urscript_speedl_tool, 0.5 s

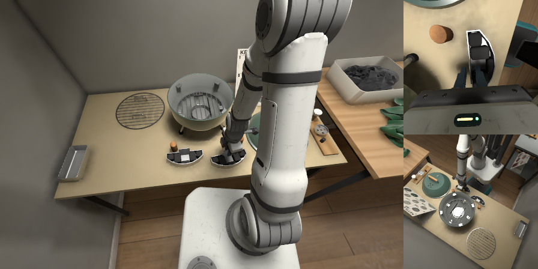R 122 695 362, -1 100 0, 26 0 -97, 20. Camera 1490, 0 84 55, 100 0 0

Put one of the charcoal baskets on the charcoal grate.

speedl(in_tool([0.000, 0.000, 0.009, 0.00, 0.00, 0.00]), a=5)
rq_move(209)
